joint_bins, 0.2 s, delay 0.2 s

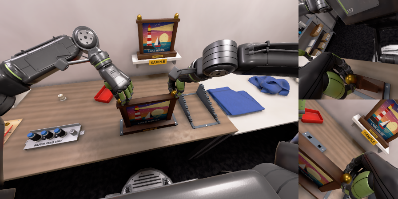R joints 128 58 -109 134 80 -70 67, 396 -171 247, -1 0 -100, 98 20 -1, 18, tips 15 31 124, 22 64 125, 4 63 125, -12 59 122, -28 61 109. L joints 96 32 -80 93 131 -90 -69, 389 61 248, 0 0 -100, 70 71 0, 17, tips 14 -30 124, 22 -64 126, 3 -61 125, -13 -57 122, -28 -58 110. Torso joints 435. Base. Camera 101 -13 553, 66 -10 -74, -15 -99 0

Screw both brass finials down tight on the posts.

127 112 129 123 135 108 168 12 125 117 131 129 136 131 128 132 130 128 128 128 128 128 128 127 116 130 119 126 106 102 9 127 141 133 129 119 131 127 126 129 128 128 128 128 128 128 128 128 128 128
